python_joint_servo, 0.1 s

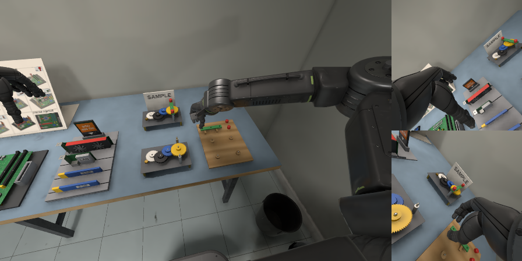R joints 104 43 -112 111 61 -54 65, 542 -113 117, -1 0 -100, 96 28 -1, 26, tips 12 20 104, 20 59 105, 5 59 105, -8 34 55, -18 32 48. L joints -18 122 31 112 97 -58 43, 500 305 302, 0 0 -100, -100 0 0, 81, tips 13 10 103, 18 -89 104, 3 -90 105, -11 -90 102, -24 -88 86. Torso joints 712. Base. Head -12 47. Camera 132 -16 532, 66 -14 -73, -21 -98 0
right.servo_j([1.808, 0.743, -1.951, 1.942, 1.062, -0.949, 1.140])
right.gripper.move(0.026)
right.move_thumb(0.012, 0.020, 0.104)
right.move_index(0.020, 0.059, 0.105)
right.move_middle(0.005, 0.059, 0.105)
right.move_ring(-0.008, 0.034, 0.055)
right.move_little(-0.018, 0.032, 0.048)
left.servo_j([-0.309, 2.122, 0.535, 1.963, 1.697, -1.008, 0.744])
left.gripper.move(0.081)
left.move_thumb(0.013, 0.010, 0.103)
left.move_index(0.018, -0.089, 0.104)
left.move_middle(0.003, -0.090, 0.105)
left.move_ring(-0.011, -0.090, 0.102)
left.move_little(-0.024, -0.088, 0.086)
torso.move(0.712)
base.move(0.000, 0.000, 0.000)
head.move(-0.209, 0.821)

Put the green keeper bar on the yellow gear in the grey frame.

right.servo_j([1.784, 0.773, -1.972, 1.817, 1.039, -0.958, 1.192])
right.move_index(0.020, 0.058, 0.105)
right.move_little(-0.017, 0.031, 0.048)
head.move(-0.207, 0.819)
